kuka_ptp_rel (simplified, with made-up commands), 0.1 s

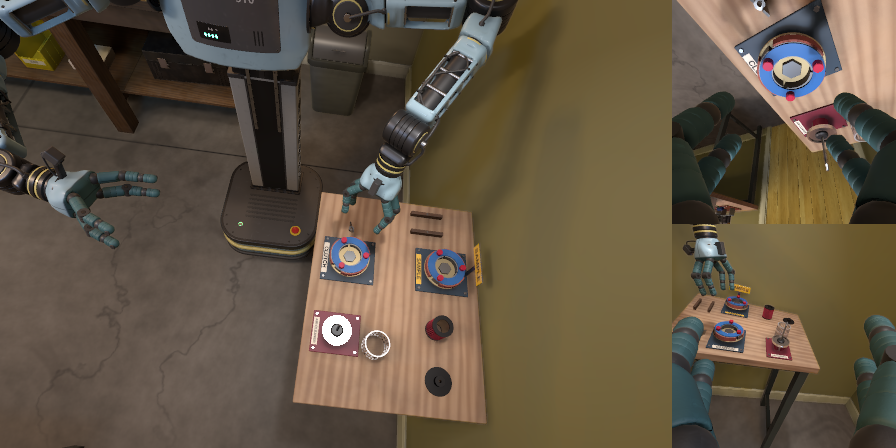R joints 75 59 -89 91 -3 49 150, 531 -101 307, 15 99 -7, 95 -12 29, 112, tips 19 -66 131, 19 66 131, -19 66 131, -19 -66 131. L joints 12 103 -28 128 88 -49 -84, 412 333 176, 32 -18 -93, 48 88 0, 70, tips 19 43 131, 19 -43 131, -19 -43 131, -19 43 131. Torso joints 764. Base. Camera 803 239 906, -44 4 -90, -10 99 9

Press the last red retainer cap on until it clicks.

R: PTP_REL {A1 0.00, A2 -0.04, A3 -0.01, A4 -0.06, A5 0.00, A6 0.01, A7 0.01}
L: PTP_REL {A1 1.07, A2 1.42, A3 -2.38, A4 -0.47, A5 2.35, A6 0.87, A7 -4.44}
L: GRIP(71.0)
